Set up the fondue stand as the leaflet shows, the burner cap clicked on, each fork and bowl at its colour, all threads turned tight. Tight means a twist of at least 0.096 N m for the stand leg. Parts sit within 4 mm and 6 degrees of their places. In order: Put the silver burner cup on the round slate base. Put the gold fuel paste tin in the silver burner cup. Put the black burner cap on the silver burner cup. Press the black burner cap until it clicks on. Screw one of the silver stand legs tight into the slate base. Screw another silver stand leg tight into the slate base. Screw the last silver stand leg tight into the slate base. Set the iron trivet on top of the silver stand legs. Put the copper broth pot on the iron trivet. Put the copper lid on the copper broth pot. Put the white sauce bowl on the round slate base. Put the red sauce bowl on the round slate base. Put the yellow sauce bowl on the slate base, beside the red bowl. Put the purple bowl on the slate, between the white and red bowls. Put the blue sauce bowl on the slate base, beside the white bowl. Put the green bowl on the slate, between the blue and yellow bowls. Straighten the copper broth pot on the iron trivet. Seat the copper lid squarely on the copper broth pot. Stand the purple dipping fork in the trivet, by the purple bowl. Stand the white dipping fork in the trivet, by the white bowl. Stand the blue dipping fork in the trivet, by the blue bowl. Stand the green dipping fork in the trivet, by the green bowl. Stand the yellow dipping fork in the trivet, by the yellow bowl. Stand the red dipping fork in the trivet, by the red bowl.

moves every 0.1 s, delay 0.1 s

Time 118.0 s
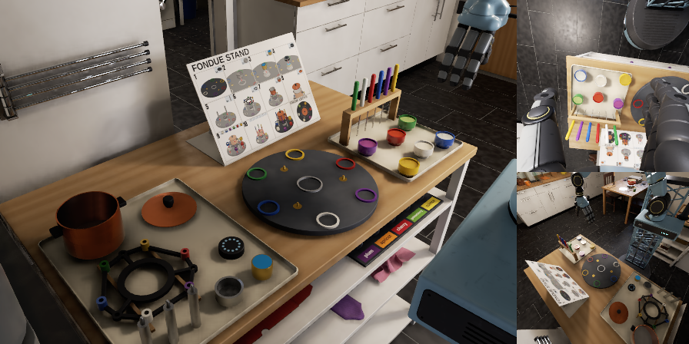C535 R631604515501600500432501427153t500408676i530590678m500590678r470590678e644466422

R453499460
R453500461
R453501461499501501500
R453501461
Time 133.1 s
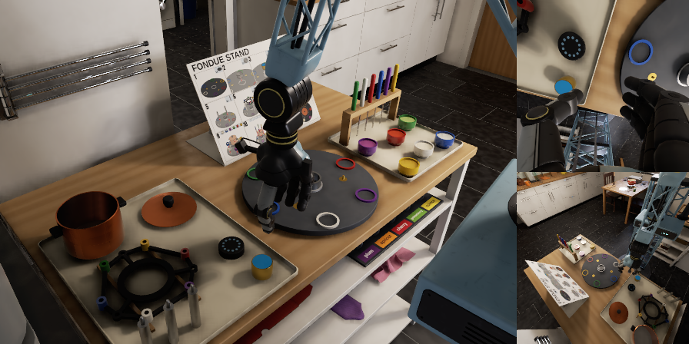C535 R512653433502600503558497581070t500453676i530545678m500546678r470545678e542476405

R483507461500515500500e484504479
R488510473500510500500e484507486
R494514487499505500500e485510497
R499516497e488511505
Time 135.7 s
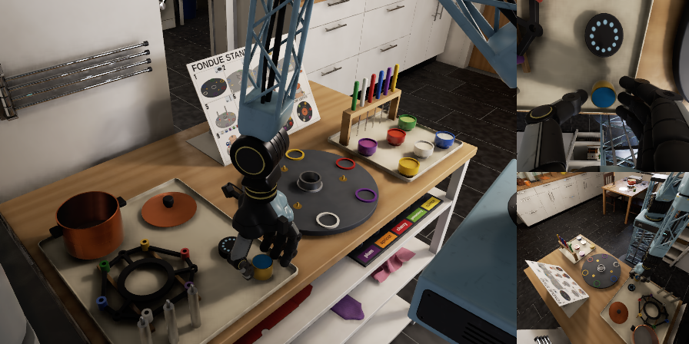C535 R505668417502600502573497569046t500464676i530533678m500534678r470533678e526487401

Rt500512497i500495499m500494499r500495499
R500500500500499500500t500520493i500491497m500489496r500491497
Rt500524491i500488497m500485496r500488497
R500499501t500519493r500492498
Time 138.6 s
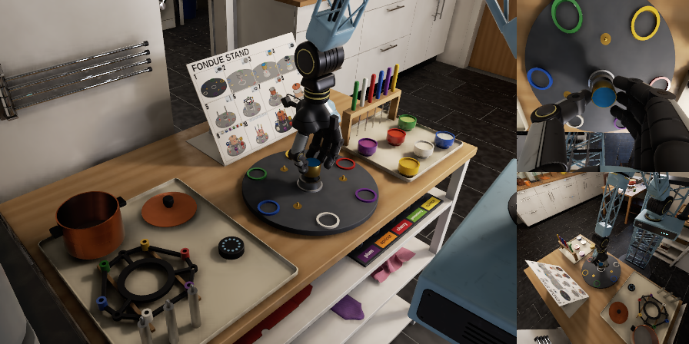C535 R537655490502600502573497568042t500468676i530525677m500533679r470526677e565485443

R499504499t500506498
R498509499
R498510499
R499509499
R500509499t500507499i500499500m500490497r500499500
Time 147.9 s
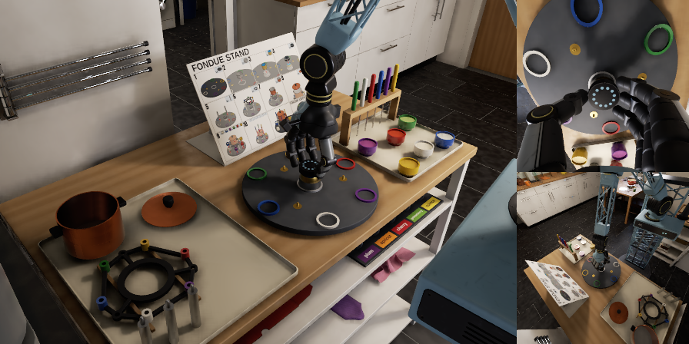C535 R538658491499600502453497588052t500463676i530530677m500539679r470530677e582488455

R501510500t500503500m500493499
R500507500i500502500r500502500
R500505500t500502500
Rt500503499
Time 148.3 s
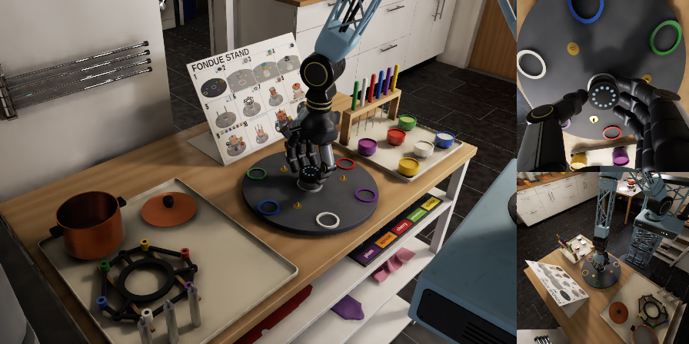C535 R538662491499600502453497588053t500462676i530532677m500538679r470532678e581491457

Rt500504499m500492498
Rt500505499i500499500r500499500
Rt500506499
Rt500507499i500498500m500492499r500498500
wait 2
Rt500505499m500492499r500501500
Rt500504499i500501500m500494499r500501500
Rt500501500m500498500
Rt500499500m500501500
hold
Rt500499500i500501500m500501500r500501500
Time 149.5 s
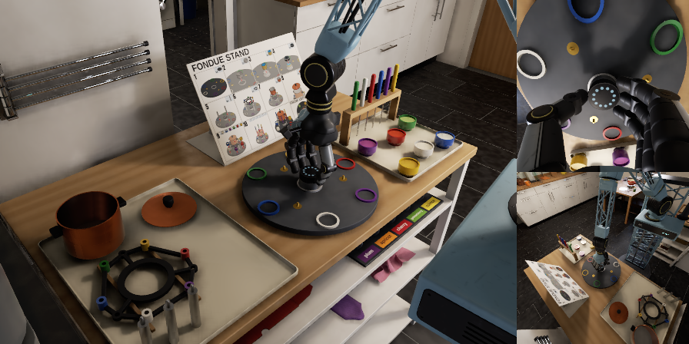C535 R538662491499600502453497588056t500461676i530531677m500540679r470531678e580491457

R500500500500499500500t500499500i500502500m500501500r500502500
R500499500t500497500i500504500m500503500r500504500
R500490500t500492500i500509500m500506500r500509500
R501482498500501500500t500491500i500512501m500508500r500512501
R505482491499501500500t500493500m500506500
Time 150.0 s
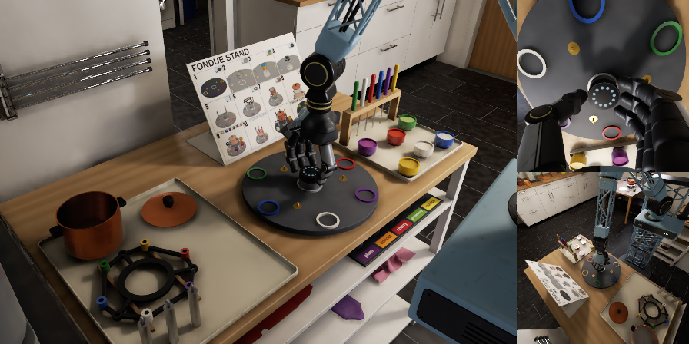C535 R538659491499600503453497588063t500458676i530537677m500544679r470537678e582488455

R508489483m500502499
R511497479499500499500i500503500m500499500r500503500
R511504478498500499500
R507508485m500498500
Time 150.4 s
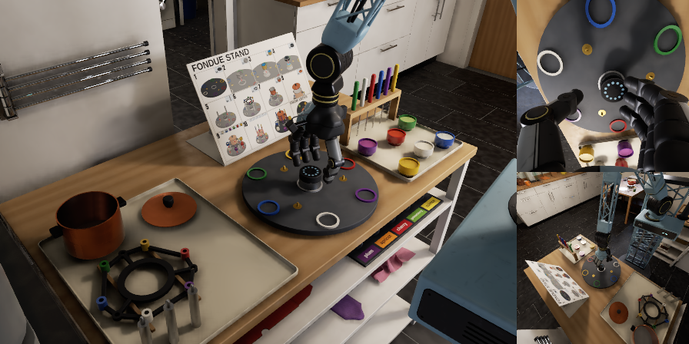C535 R542656483500600501453499588071t500453676i530545678m500547678r470545679e584484451

R504510494
R501511499
R500511499
R500514499r500501500
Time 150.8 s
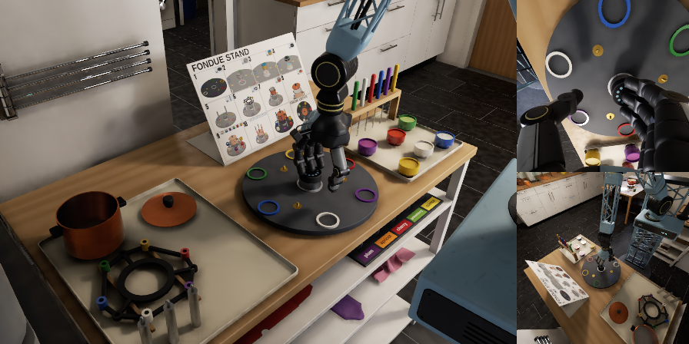C535 R543658481499600502453498588070t500452676i530545678m500545678r470545678e581485451

R500517499
R501519499i500502501m500502501r500502501
R501521498i500503502r500503502
Ri500504502r500504502
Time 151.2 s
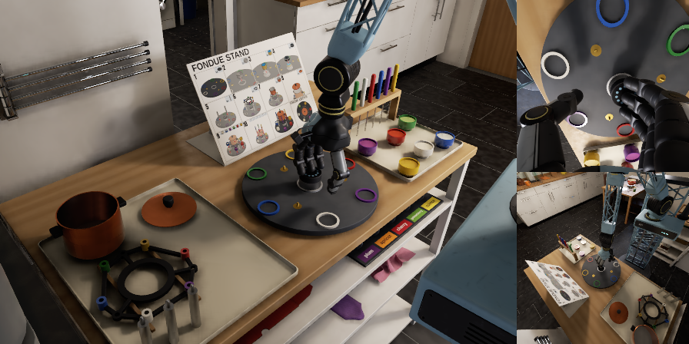C535 R543659481497600505453494588068t500452676i530543677m500544676r470543676e578484450

Rm500503502r500504503
Ri500505502m500503503r500505503
Ri500505503m500504503
Ri500506503r500505503
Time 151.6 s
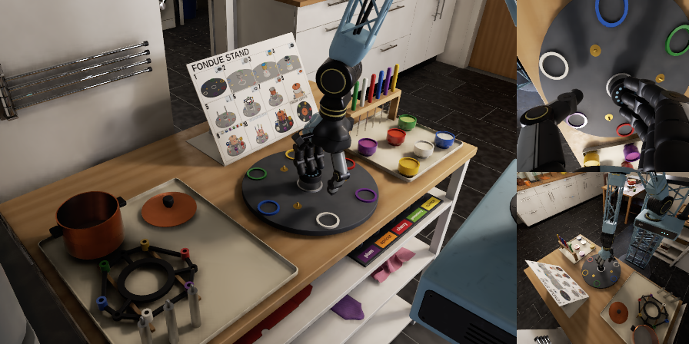C535 R543659481496600507454492588069t500452676i530544677m500544677r470544677e577484449

Rm500504503
R500518500r500505504
R500510500i500506502m500504503r500506503e514514520
R500500500i500506502r500506503e520508515
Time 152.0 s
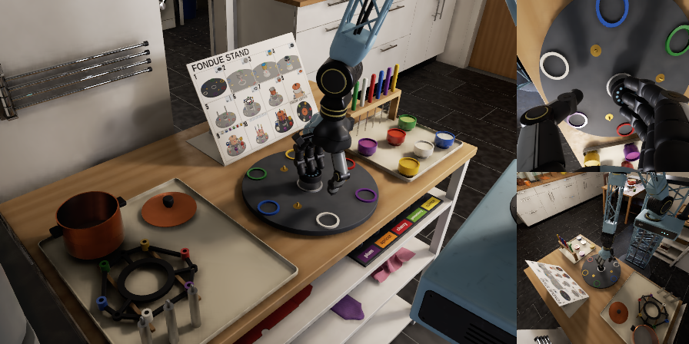C535 R543659480497600506454493588070t500452676i530545678m500545678r470545678e579484449

R500494501e520503511
R500489501i500500499e518499506
R500489500i500497499m500498499r500498499e513497502
R500493500i500496499m500497498r500496498e508498501
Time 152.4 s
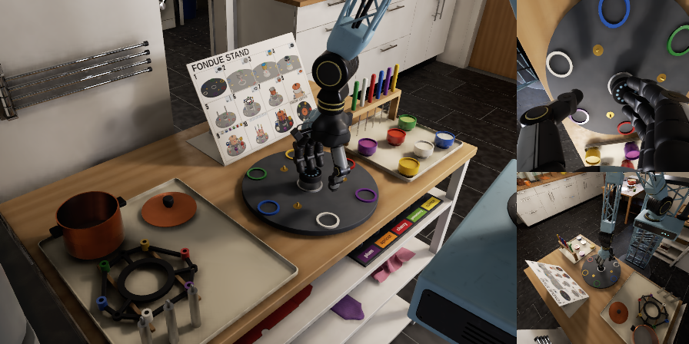C535 R543655480499600501453499588073t500452676i530549679m500549680r470550680e584483450

hold
hold
hold
hold
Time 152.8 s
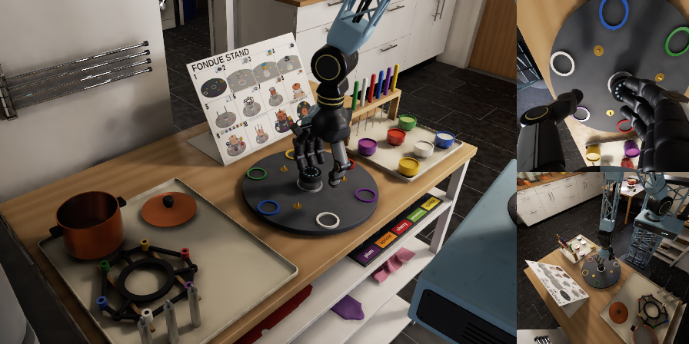C535 R543654480500600500453500588070t500452676i530546679m500545678r470546679e585483450

R500500500
Rt500493502i500512501m500507501r500512501
Rt500478504i500530501m500521503r500530501
Rt500464502i500559491m500530502r500559491
Rt500462498i500556486m500537498r500556486
Rt500475497i500542483m500527497r500543483
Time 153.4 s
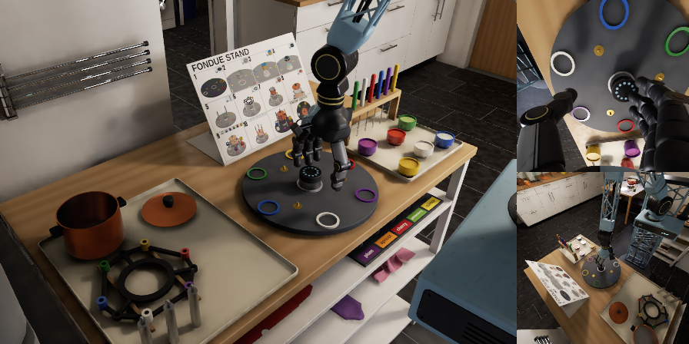C535 R543654480500600500453500588117t500428680i530587678m500569681r470587678e585483450

Ri500521488r500521488
Rt500492498i500514490r500514490
Rt500495499i500510492r500509492
R500499499t500499499m500498500
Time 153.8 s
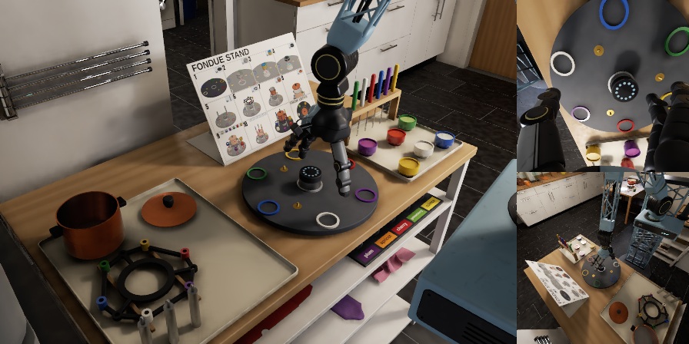C535 R543654480500600500453500588153t500409677i530620661m500590678r470620661e585483450

R496492495500496500500t500505500m500495500
R491484488500490500500t500509500m500492500
R482480476500481500500t500510499m500490499
R473480465501472500500t500510499m500490499
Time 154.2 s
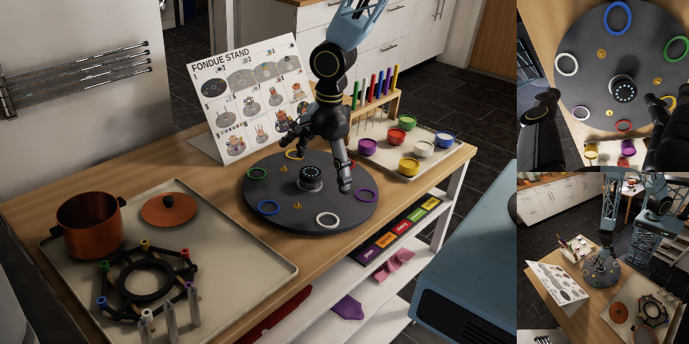C535 R540650477500600500444500583146t500414677i530624657m500584679r470619662e586479446

R467482457501465500500t500508499m500490499
R464484452500462500500t500507500m500490500e495492489
R464485451499461500500t500506500m500489500
R463487452499460501500t500506500m500489501
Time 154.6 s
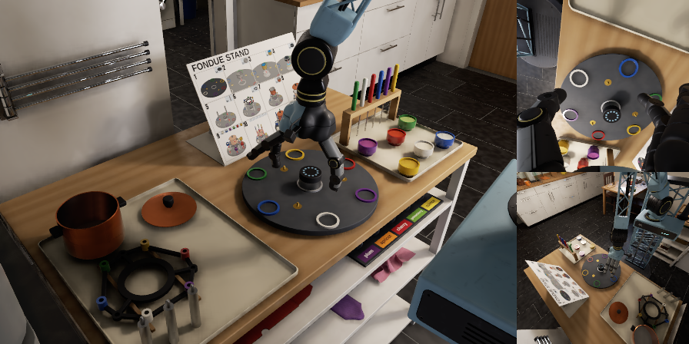C535 R526642457500600501409499542124t500424676i530624657m500571678r470619662e583474439

R463489451499460501500t500507499m500488500
R463490450500460501500t500508499m500488500
R463491451500460501500t500508500m500488500e486507502
R462492450499460501500t500508500m500489500
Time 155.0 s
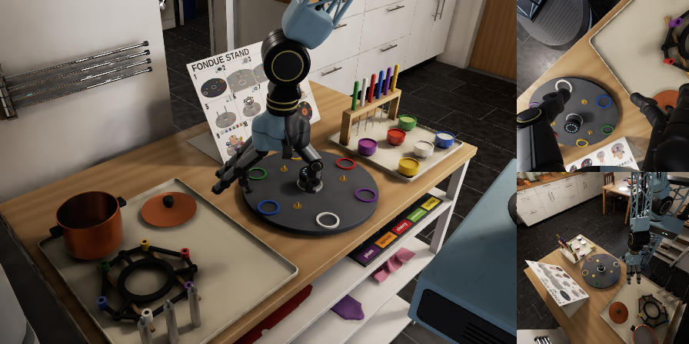C535 R509637436499600501402499481101t500432676i530624657m500557678r470619662e577475437

R462492451499461501500t500509500m500489500
R462493451499460501500t500509500m500488500
R463494450499460501500t500510500m500488500
R463495451499460500500t500510500m500488500e471522511
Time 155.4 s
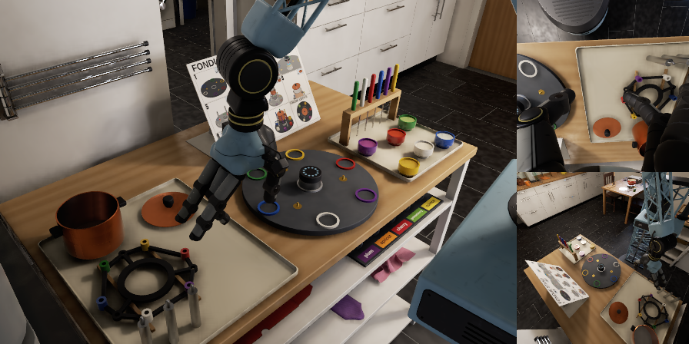C535 R492634415499600499431498428080t500441676i530624657m500544678r470619662e566481439

R462495451499460501500t500509500m500488500e467526511
R462497450499460501500t500510500m500488500e464528508
R463498450499460501500t500510500m500495500e460530503
R463500450499460501500t500512500m500495500e458532500
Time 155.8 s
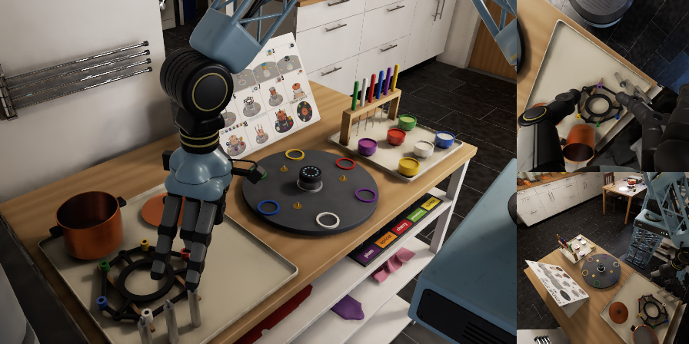C535 R476632393500600497486497401055t500451676i530624657m500530678r470619662e550493443

R464502452499461501500t500512500e457533496
R466505455500464500500t500512500e457533492
R473510464500471501500t500512500
R481514474499479501500t500506498i500498502m500489497r500504496
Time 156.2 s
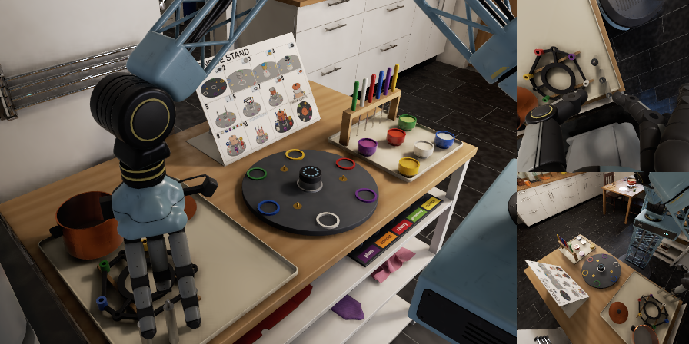C535 R460633373502600497542496409039t500464676i530624657m500527678r470619662e532507440

R491517487499489501500t500501500i500501500m500500499r500506495
R497518497t500502500m500502500
R500513500t500503501r500503497
R501507500t500503500r500503497
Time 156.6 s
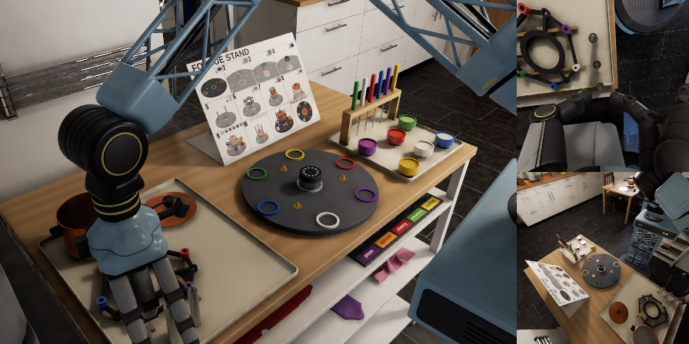C535 R456641368502600497554496416033t500469676i530625657m500525677r470623659e526513439

R501503501
hold
hold
hold
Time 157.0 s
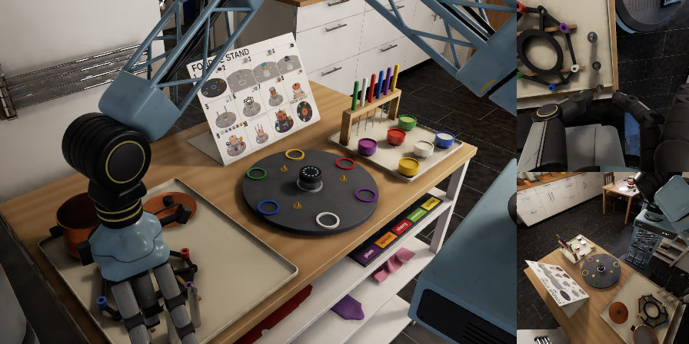C535 R456642368502600496554496416033t500471676i530624658m500527678r470625657e526513439

hold
R499508501
R498516503e493512501
R498521502e492515502
R499522501500500500500e491514500
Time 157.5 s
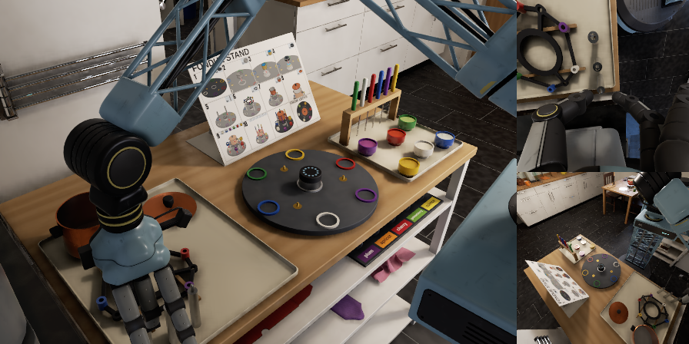C535 R456646369502600497554496416033t500471676i530624658m500527678r470625657e524517439

R501520500e492512499
R500516500
R500511500
R500506500
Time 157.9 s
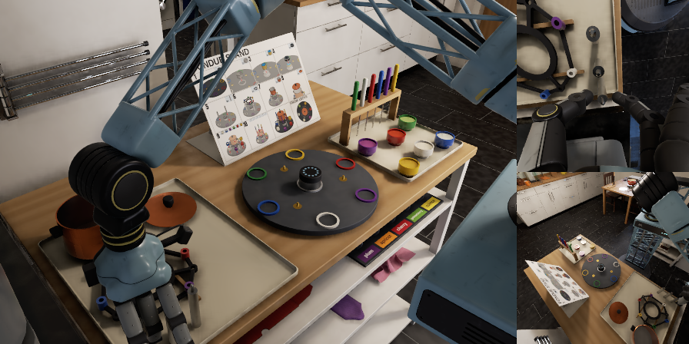C535 R455655369502600497554496416033t500471676i530624658m500527678r470625657e521521439

R501502500
hold
hold
R500500500
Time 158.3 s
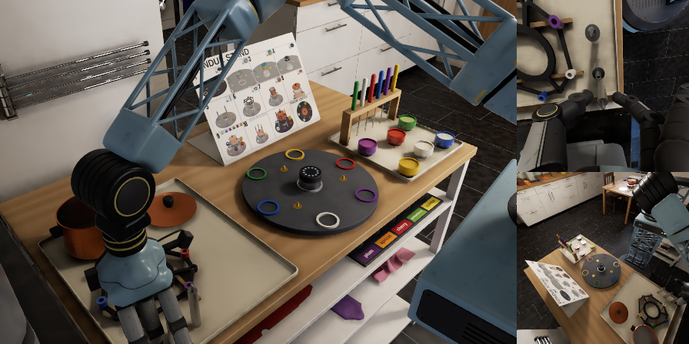C535 R456656369502600497554496416033t500471676i530624658m500527678r470625657e521521439

Rt500501500m500499500
Rt500505500m500496500
Rt500508500m500492500
R500500500500499500500t500511500m500490500
Rt500503499i500500499m500495499r500499501
Rt500512496i500497502m500483494r500494505
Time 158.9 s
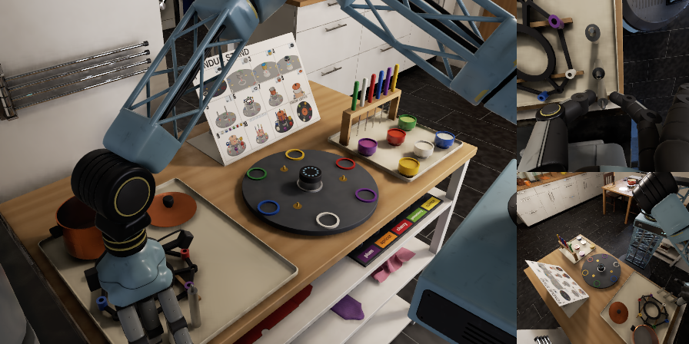C535 R456656369502600497555496416017t500479676i530624658m500519678r470625657e521522439

Rt500504499i500501499m500495499r500499501
Rt500513496i500501499m500482493r500496504
R500499500500499500500t500522490i500499501m500469484r500492506
Rt500526488i500494504m500463479r500492506
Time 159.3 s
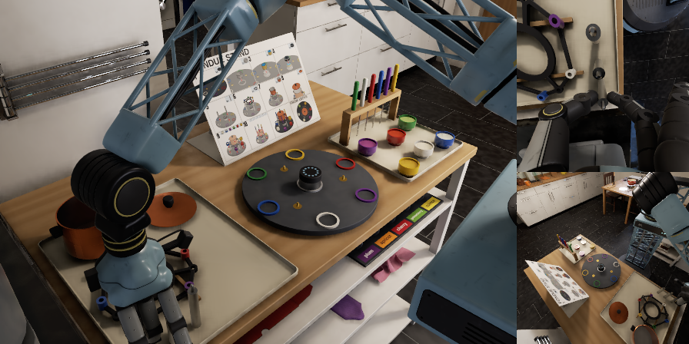C535 R456656369502600497555496417012t500481675i530620662m500516677r470622660e521522439

R500498500t500524489i500493506m500465481r500492506
R500491500500501500500t500522490i500493505m500466482r500492505
R500482500500502500500t500521491i500492505m500468484r500492505
R500468501t500520491i500492505r500492505e512482501
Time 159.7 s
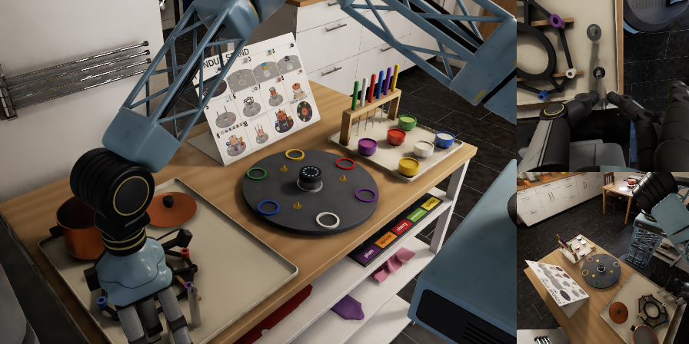C535 R455653369502600497555496416011t500482675i530612667m500516677r470611668e522519439

R500455501i500493504m500469485r500492505e517477502
R501449501t500519492i500493504m500470485r500492505e519475501
R503451503i500494503r500492504e520476502
R511460513i500494503m500471486e526477508
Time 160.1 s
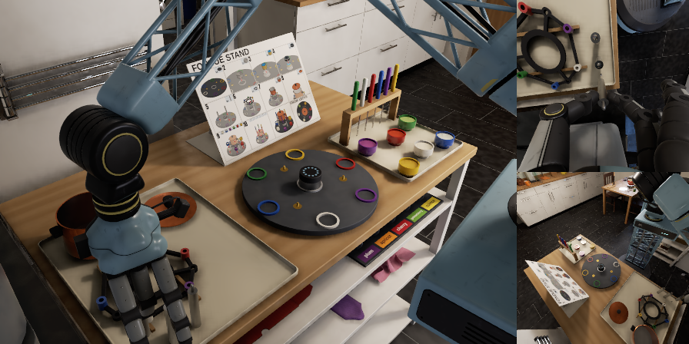C535 R456634369502600497554496416011t500482675i530603673m500516677r470601673e531509440

R521470526e533479515
R530478537500499500500t500518492i500495502r500497501e542481521
R535484544e548482524
R538489548e551485525
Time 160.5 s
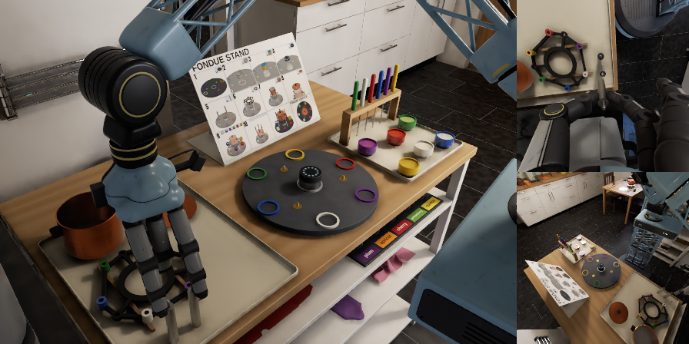C535 R466622381501600497555497417011t500482675i530597675m500516677r470596676e549499448

R539492549i500498501m500472486e551488523
R539496549500499499500e551491521
R539497548e551492519
R539498548e552494517
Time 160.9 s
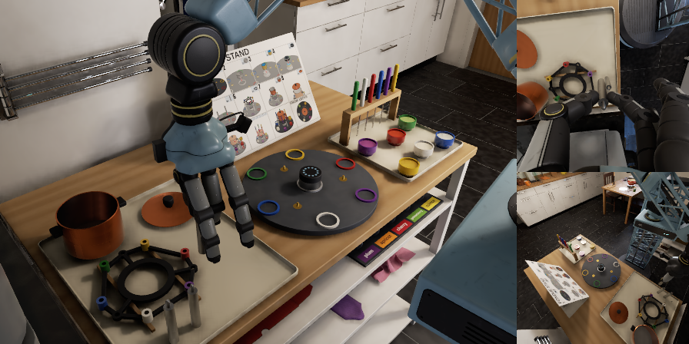C535 R483619402502600497556496417011t500482675i530595676m500516677r470595676e572495457

R539499549e552496515
R539501549501499500500e552498513
R538502548
R538503548
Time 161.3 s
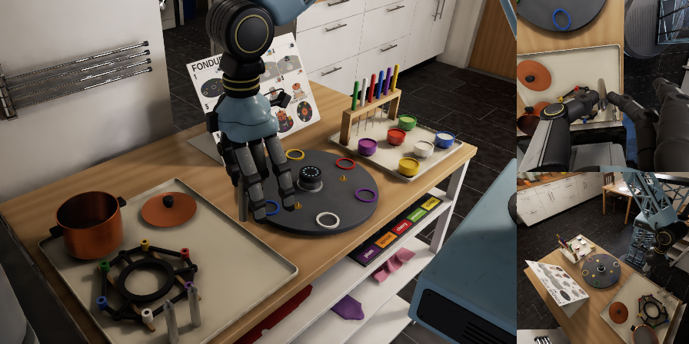C535 R501619424501600497557497418011t500482675i530594677m500516677r470595676e596493463

R539504549500499499500e550504507
R539505549e549507506
R539505548e547507504
R538506547501500500500e545506502
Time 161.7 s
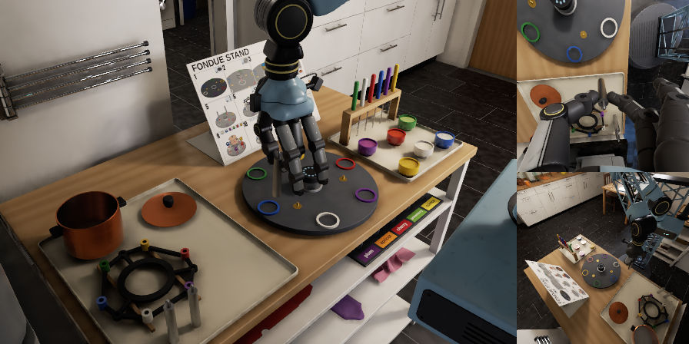C535 R518621445502600496558496418011t500482675i530594677m500516677r470595676e618496466

R538507548e542507500
R539509548501499499500e540510500
R538510548e538512501
R537512548
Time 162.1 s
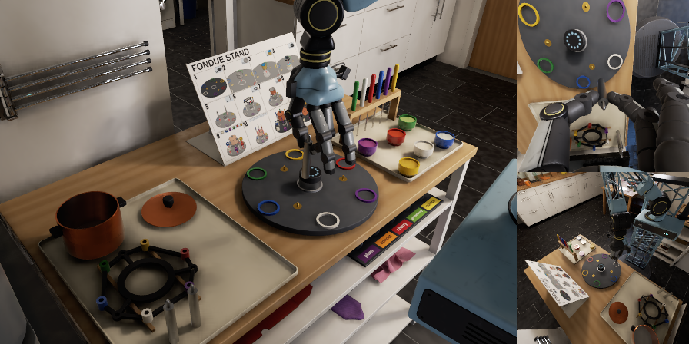C535 R535625465502600496559496419011t500482675i530594677m500516677r470595676e637501466

R538513547501500500500
R537516546501499500500e531516501
R536519544e527520503
R532526540e521521505
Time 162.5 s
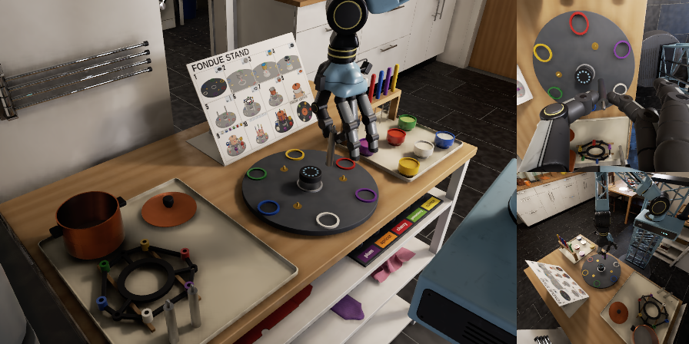C535 R552632486502600496560496420011t500482675i530594677m500516677r470595676e651509467

R525529532e514521507
R514526518
R504521507
R499513500
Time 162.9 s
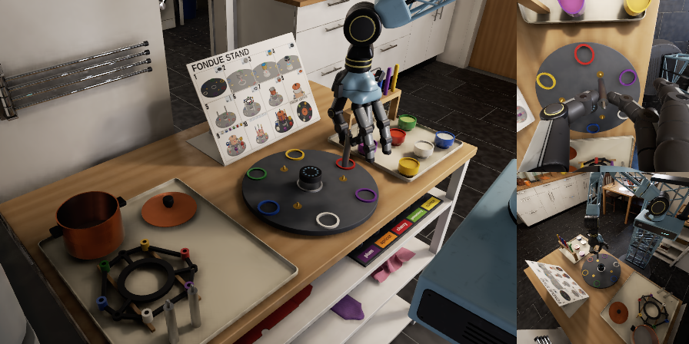C535 R562643497502600496560496420011t500482675i530594677m500516677r470595676e655516470

R499506499
R500502500
hold
hold
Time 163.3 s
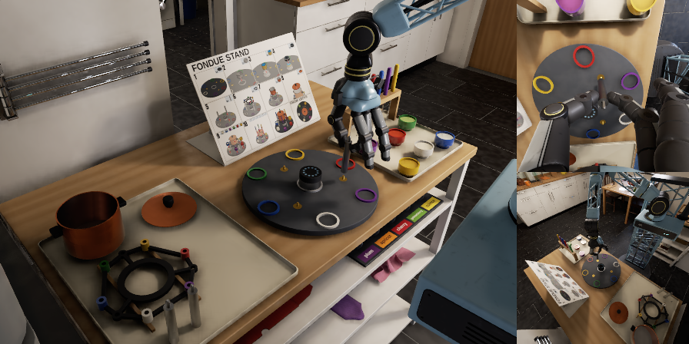C535 R562646497502600497559496420011t500482675i530594677m500516677r470595676e654517471

hold
R500499499
hold
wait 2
R501505500
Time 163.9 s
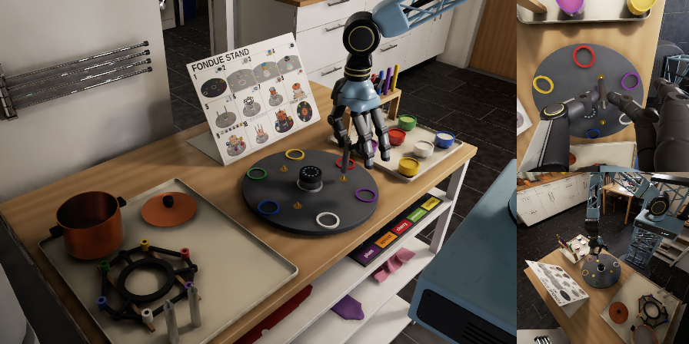C535 R561646497502600497559496420011t500482675i530594677m500516677r470595676e654517470

R501510500
R501512500
R500510500e500507504
R500507500e501507504
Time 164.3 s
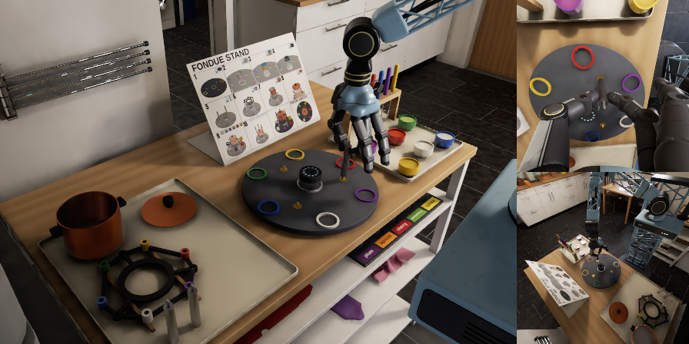C535 R562650497502600497559496420011t500482675i530594677m500516677r470595676e653520472

R500505500
hold
hold
R500502498500518500500
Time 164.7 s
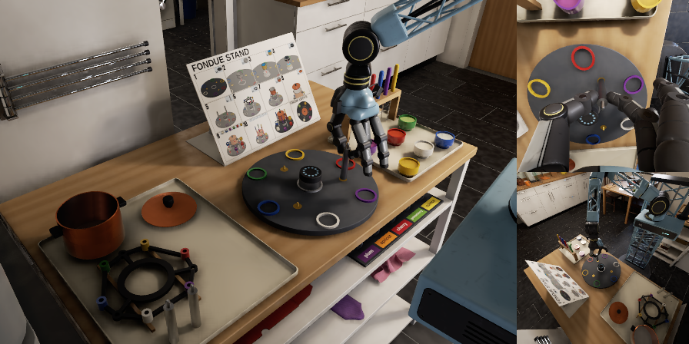C535 R562652498502600497559496420011t500481675i530594677m500515677r470595676e654521473

R501502497500537500500t500520491m500472486e494489496
R500502497499544500500
R500502497499544500500e492488496
R500502497499544500500
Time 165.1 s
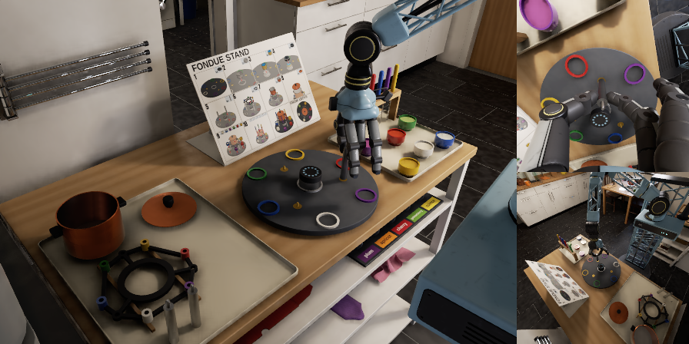C535 R562652497500600497512497401011t500481675i530594677m500515677r470595676e651515471

R500502497499544500500
R499502497499544500500m500471485e487485495
R499502497499544500500
R499502497499545500500e485484495
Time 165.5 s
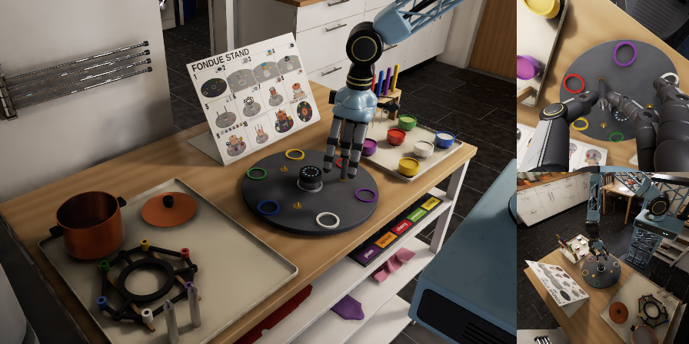C535 R562652497498600497448497415011t500481675i530594677m500515676r470595676e645507468

R499502498499545500500
R499502498499544500500
R499502498499544500500t500521491m500470485e480483493
R499502498499544500500
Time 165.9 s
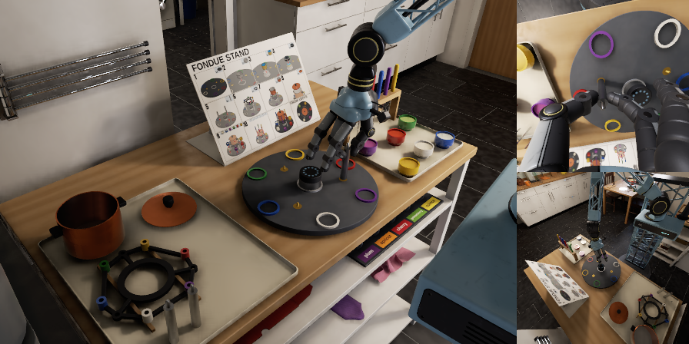C535 R561652497497600499406497465011t500481675i530594677m500515677r470595676e637499465

R499501498499544500500
R499502498499544500500e475484492
R499502499499545500500
R500501499499545500500e472486492
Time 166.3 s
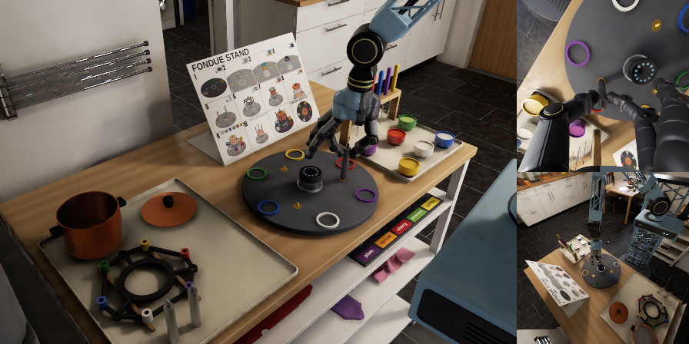C535 R561652497496600501405496531011t500481675i530594677m500516677r470595676e626492461

R499502499500546500500
R500502499500547500500e470488491
R500501499499548500500
R500502500499548500500t500519492m500470485
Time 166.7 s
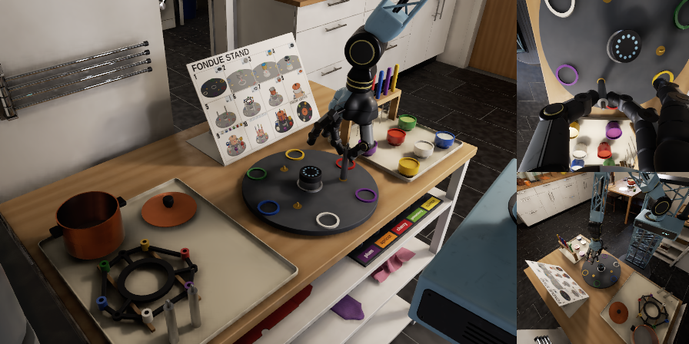C535 R561651497498600503447496585011t500482675i530594677m500516677r470595676e613486457

R500502500500549500500
R501502500500551499500e469493492
R501502500499553499500
R502502500499554500500
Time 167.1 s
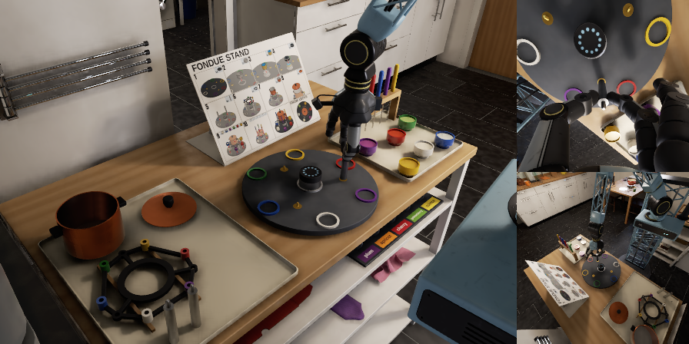C535 R560651497501600504519496598011t500482675i530594677m500516677r470595676e600483453

R502502500500556500500
R503502499500557500500e471498491
R503501499499557499500
R504501499499558499500
